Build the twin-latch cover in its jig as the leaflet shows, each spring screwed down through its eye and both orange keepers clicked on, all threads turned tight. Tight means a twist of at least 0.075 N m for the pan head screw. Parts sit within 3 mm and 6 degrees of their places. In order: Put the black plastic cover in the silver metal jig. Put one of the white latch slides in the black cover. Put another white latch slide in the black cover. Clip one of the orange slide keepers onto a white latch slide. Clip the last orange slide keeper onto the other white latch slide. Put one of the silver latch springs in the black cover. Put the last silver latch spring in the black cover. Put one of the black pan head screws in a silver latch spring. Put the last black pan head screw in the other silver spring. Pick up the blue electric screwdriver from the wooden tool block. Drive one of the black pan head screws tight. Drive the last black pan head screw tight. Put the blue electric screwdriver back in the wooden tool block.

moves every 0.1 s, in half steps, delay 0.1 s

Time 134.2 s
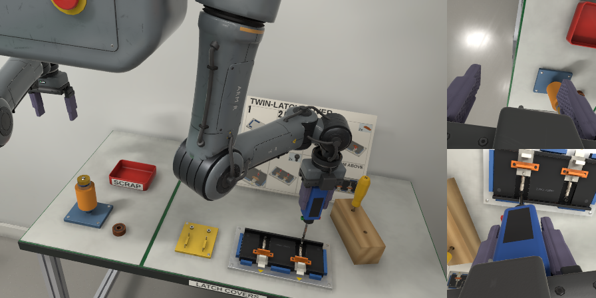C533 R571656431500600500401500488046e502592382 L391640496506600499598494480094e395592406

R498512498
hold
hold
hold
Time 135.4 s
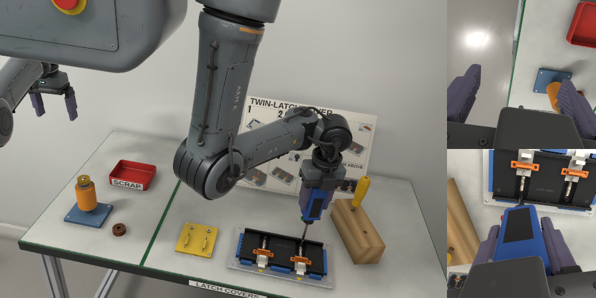C533 R571656431500600500401500488046e502592382 L391641496506600499598494480094e395592406

R498514498
hold
hold
hold
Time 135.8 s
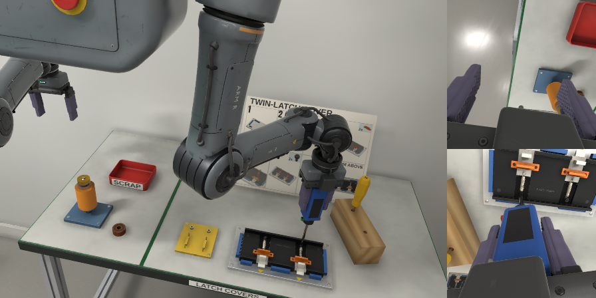C533 R571657431500600500401500488046e502592382 L391641496506600499598494480094e395592406

R498512498
hold
R498512498
hold
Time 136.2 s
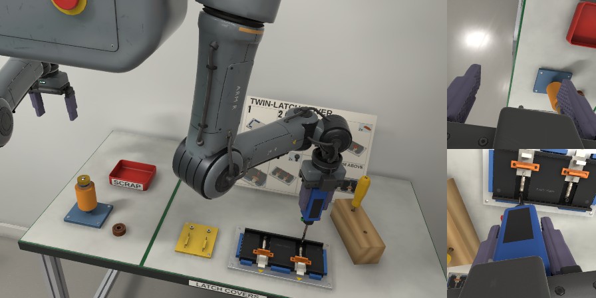C533 R571657431500600500401500488046e502592383 L391641496506600499598494480094e395592406

R498512498
hold
hold
hold
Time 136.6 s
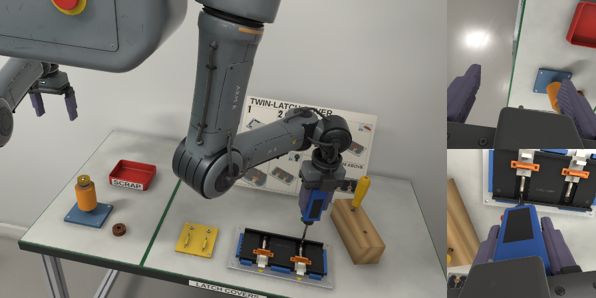C533 R571657431500600500401500488046e501592383 L391641496506600499598494480094e395592406

hold
hold
hold
hold
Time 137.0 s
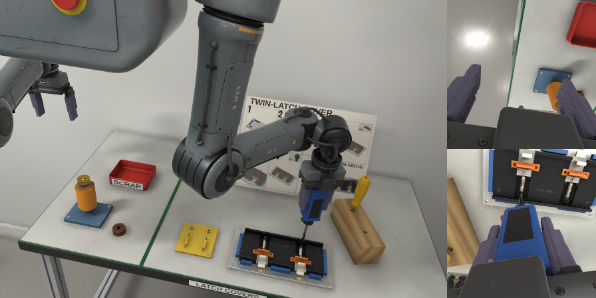C533 R571657431500600500401500487046e501592383 L391641496506600499598494480094e395592406

hold
hold
hold
hold
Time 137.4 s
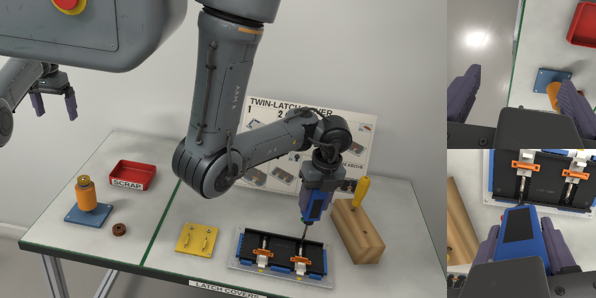C533 R571657430499600500401499485046e501592383 L391641496506600499598494480094e395592406

R498504500500504498500
R500500500500500500500
R500498500500496500500
R500496500500492500500
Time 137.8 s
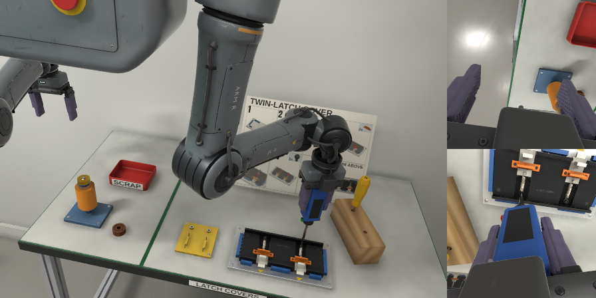C533 R571657431500600500401500485046e501592383 L391640496506600499598494480094e395593406

R500494500500490500500
R502492500500490500500
R502490500500492500500
R500488502500494500500
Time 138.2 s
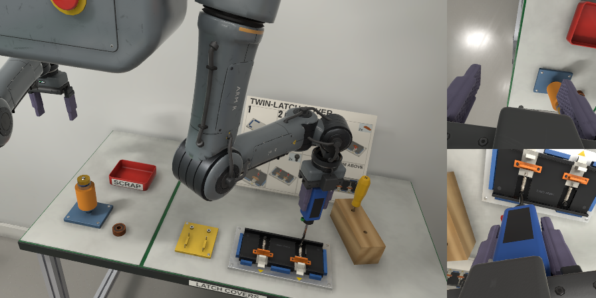C533 R571656430500600500402500478046e502592382 L391640496506600499598494480094e395592406

R500486502
R500486500
hold
hold
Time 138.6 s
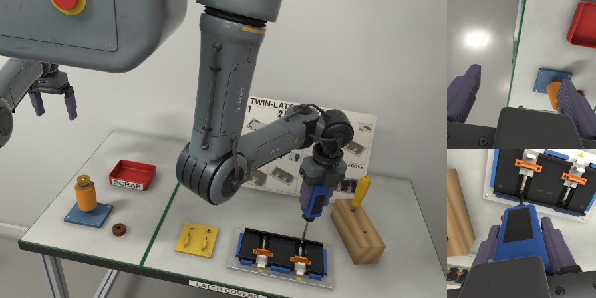C533 R571654431500600500403500476046e503592379 L391640496506600499598494480094e395592406

hold
R486488503
R469480506
R447486509
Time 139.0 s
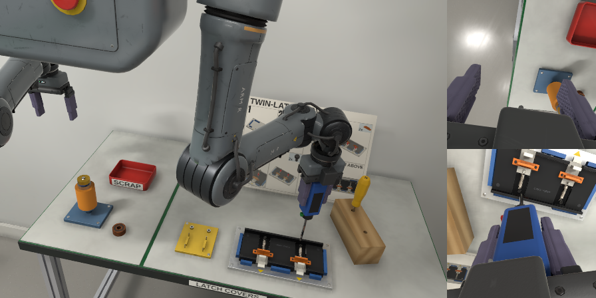C533 R568652431500600500403500476046e504592377 L391640496506600499598494480094e395592406

R429496514
R422500516502500500500
R427498513
R445500509
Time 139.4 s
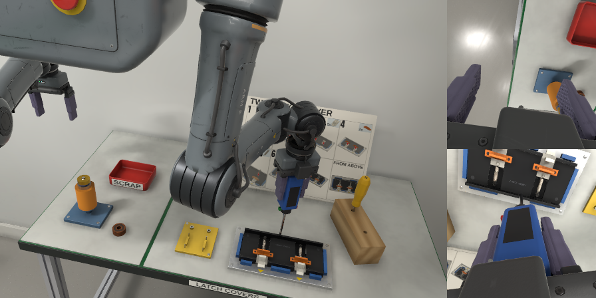C533 R553651434501600500403501476046e502590369 L391640496506600499598494480094e395592406

R467502507
R483502505
R492504502
R498504500
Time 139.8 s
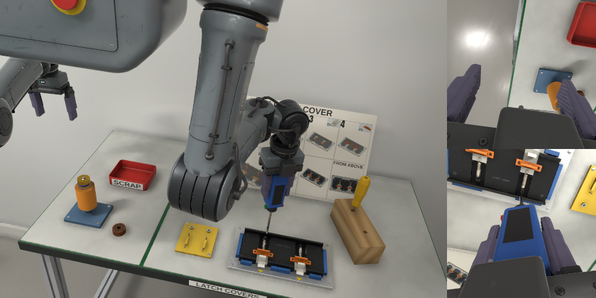C533 R546652435500600500403500476046e501589365 L391640496506600499598494480094e395592406

hold
hold
hold
R500496500 L500502500
Re512508487 L500510500e500510500
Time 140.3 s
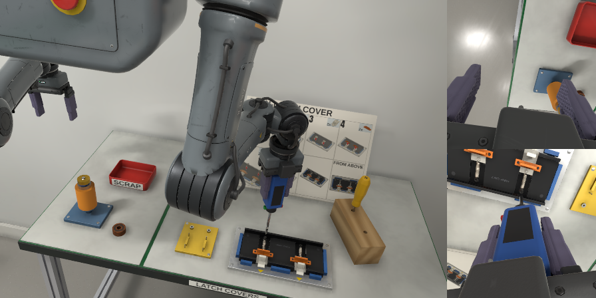C533 R546652435500600500403500476046e500589366 L391640496506600499598494480094e395592406

Re523516481 L500520500e500520500
Re533522479 L502522500e500524500
R500500500e526518487 L502518500e500520500
R500500500e513510493 L500510500e500512500
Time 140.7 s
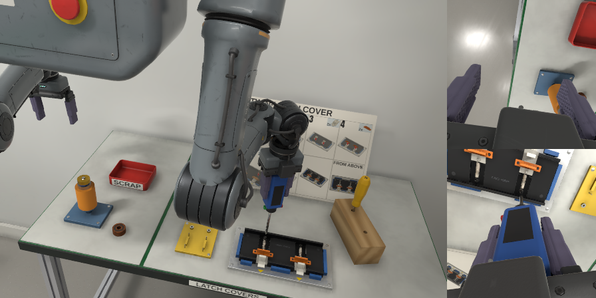C533 R546652435500600500403501476046e504591362 L391644496506600499598494480094e395596406

Re504504499
hold
hold
hold
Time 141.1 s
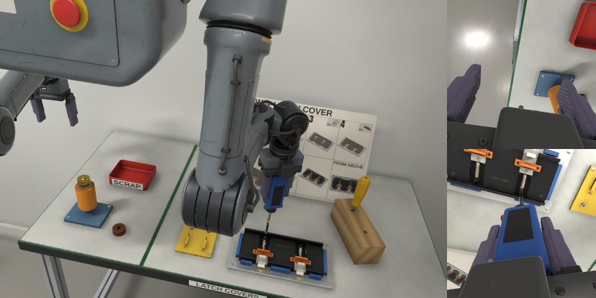C533 R546652435500600501403500476046e506593361 L391645496506600499598494480094e395597406

R500504500
R500510500
R500512500
R500510500
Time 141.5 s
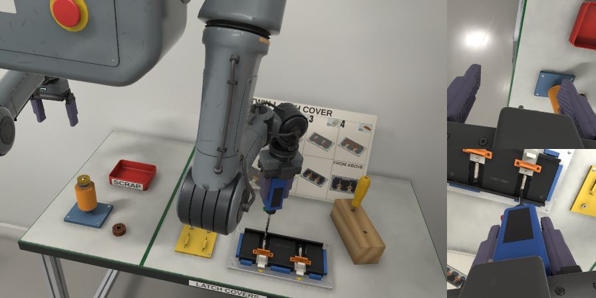C533 R546654435500600500403500476046e504593362 L391645496506600499598494480094e395597406

R502508502
R502508502
R500508500
R500508500
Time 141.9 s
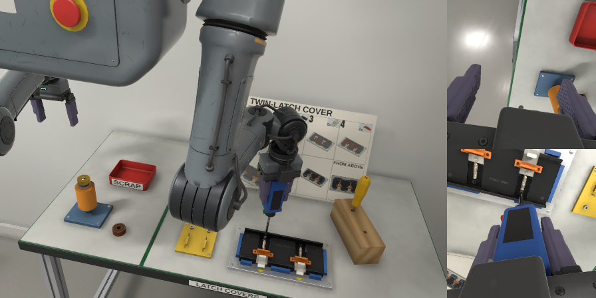C533 R546656435500600500403500476046e501593364 L391645496506600499598494480094e395597406

R500510500502500500500
hold
hold
hold
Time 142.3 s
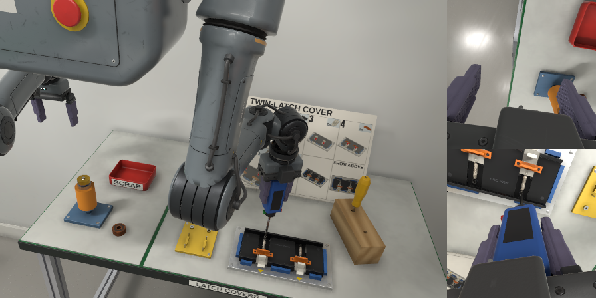C533 R546656435500600500403500476046e501593365 L391645496506600499598494480094e395597406

R498512500
hold
hold
hold
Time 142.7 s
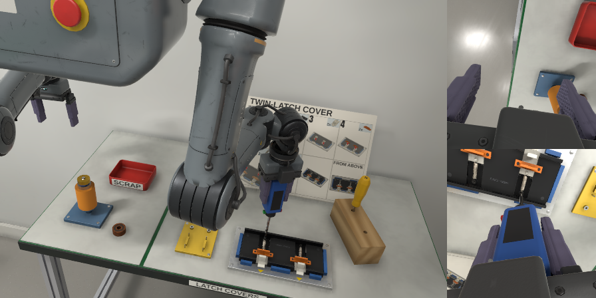C533 R546656435500600500403500476046e501593365 L391645496506600499598494480094e395597406

hold
R498512500
hold
hold
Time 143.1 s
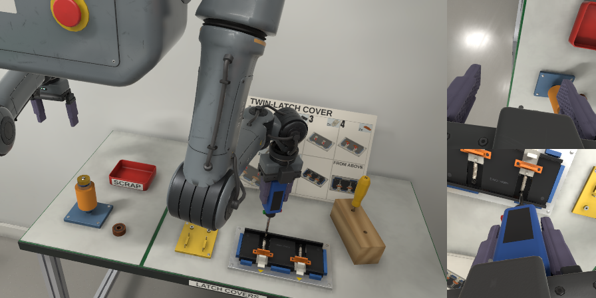C533 R546656435500600500403500476046e500593365 L391645496506600499598494480094e395597406

hold
R498512500
hold
hold
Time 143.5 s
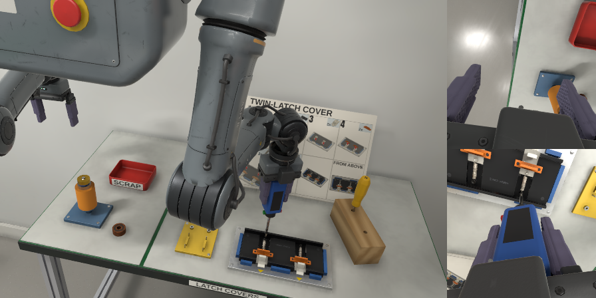C533 R546657435500600500403500476046e500593365 L391645496506600499598494480094e395597406

hold
R498512500
hold
hold
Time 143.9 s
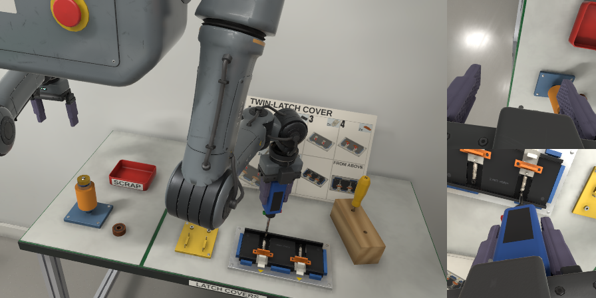C533 R546657435500600500403500476046e500593366 L391645496506600499598494480094e395597406

hold
hold
hold
hold
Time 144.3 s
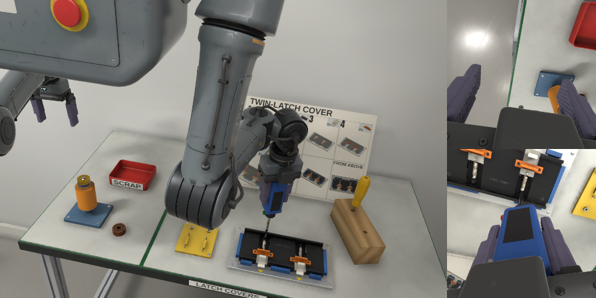C533 R546657435500600500403500474046e500593366 L391645496506600499598494480094e395597406

hold
hold
hold
hold
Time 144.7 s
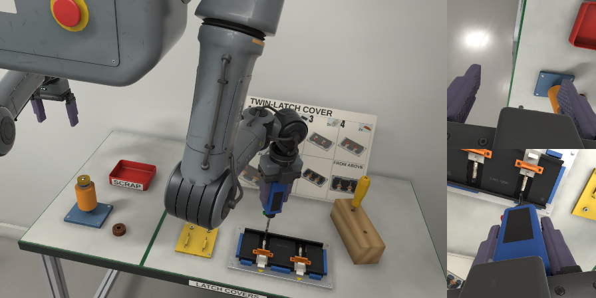C533 R546657435500600500404500474046e499593366 L391645496506600499598494480094e395597406

hold
hold
hold
R500504500502502500500
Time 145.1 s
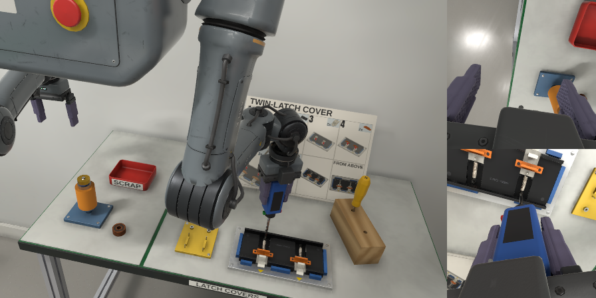C533 R546657435500600500403500474046e500593366 L391645496506600499598494480094e395597406

R500500500500500500500
R500498500500496500500 L500500500
R500496500500492500500
R500494500500488500500
